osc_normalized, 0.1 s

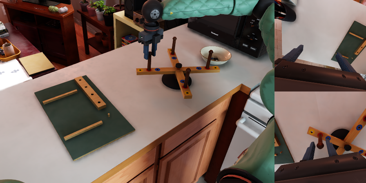R 732 -198 1068, -1 0 -100, -3 -100 0, 36. L 826 523 1243, 0 0 -100, 0 -100 0, 110. Camera 44 547 1655, 56 -55 -62, -69 -73 2

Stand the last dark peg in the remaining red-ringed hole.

[0.000, -0.001, 0.027, 0.000, 0.000, 0.000, 0.34, 0.000, 0.000, 0.000, 0.000, 0.000, 0.000, -1.00]
